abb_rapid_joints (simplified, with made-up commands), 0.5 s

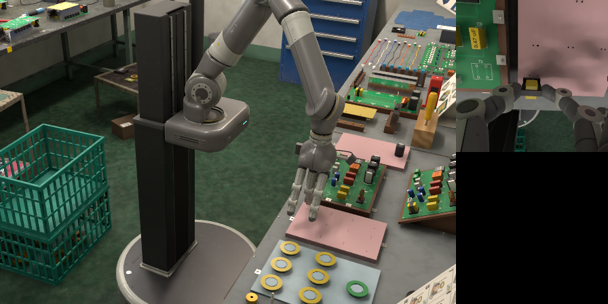R joints -15 26 -43 116 9 55 33, 501 -177 61, 0 -1 -100, 2 -100 1, 25, tips 0 -26 175, 30 111 167, 0 22 178, -30 112 167. Torso joints 655. Base. Camera 777 -1396 881, -36 79 -49, 90 43 3
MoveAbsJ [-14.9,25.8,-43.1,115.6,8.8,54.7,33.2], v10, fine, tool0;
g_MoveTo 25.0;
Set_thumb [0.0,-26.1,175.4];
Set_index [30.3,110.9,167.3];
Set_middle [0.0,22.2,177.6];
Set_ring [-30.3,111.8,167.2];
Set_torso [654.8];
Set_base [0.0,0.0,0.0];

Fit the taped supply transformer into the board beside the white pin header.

MoveAbsJ [-26.6,23.4,-45.3,116.4,6.3,56.5,43.2], v200, fine, tool0;
g_MoveTo 10.5;
Set_thumb [0.0,-18.3,173.3];
Set_index [30.3,94.7,175.8];
Set_middle [0.0,10.4,173.8];
Set_ring [-30.3,97.3,174.7];
